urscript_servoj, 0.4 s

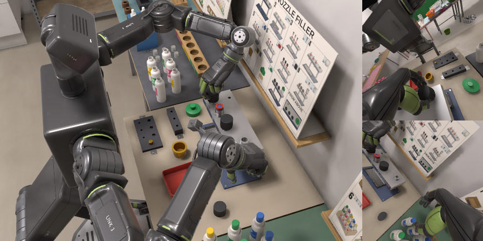R joints 143 82 -119 126 -85 72 -155, 391 -296 316, -1 0 -100, 94 34 -1, 45, tips 15 17 124, 24 77 125, 7 77 125, -10 40 66, -21 39 60. L joints 97 23 -96 70 130 -106 -114, 451 111 218, 1 0 -100, 97 26 1, 33, tips 16 -23 124, 24 -70 125, 6 -71 125, -10 -43 56, -22 -42 51. Torso joints 385. Base. Camera 126 -814 1151, 15 66 -74, 96 -27 -5
servoj([2.5008, 1.4235, -2.0691, 2.1924, -1.4820, 1.2551, -2.7023]) # right
rq_move(135) # right
set_thumb([0.015, 0.017, 0.124]) # right
set_index([0.024, 0.077, 0.125]) # right
set_middle([0.007, 0.077, 0.125]) # right
set_ring([-0.010, 0.040, 0.066]) # right
set_little([-0.021, 0.039, 0.060]) # right
servoj([1.6889, 0.3999, -1.6669, 1.2272, 2.2680, -1.8421, -1.9835]) # left
rq_move(168) # left
set_thumb([0.016, -0.023, 0.124]) # left
set_index([0.024, -0.070, 0.125]) # left
set_middle([0.006, -0.071, 0.125]) # left
set_ring([-0.010, -0.043, 0.056]) # left
set_little([-0.022, -0.042, 0.051]) # left
set_torso([0.385])
set_base([0.000, 0.000, 0.0000])

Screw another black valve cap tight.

servoj([2.5012, 1.4223, -2.0687, 2.1920, -1.4812, 1.2555, -2.7016]) # right
servoj([1.6885, 0.4483, -1.6644, 1.2605, 2.3000, -1.7534, -1.8261]) # left
rq_move(141) # left
set_thumb([0.017, -0.017, 0.124]) # left
set_index([0.024, -0.076, 0.125]) # left
set_middle([0.006, -0.076, 0.125]) # left
set_little([-0.022, -0.041, 0.052]) # left
